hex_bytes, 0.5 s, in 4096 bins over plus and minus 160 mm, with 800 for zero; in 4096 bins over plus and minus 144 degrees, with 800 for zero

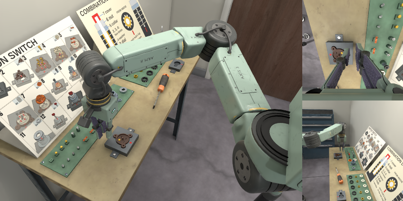R -125 569 425, 0 100 0, -91 0 42, 15. Base. Camera 1457, 2 71 71, 100 -4 0

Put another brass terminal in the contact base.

A22CF98617FC804807DFF800800800
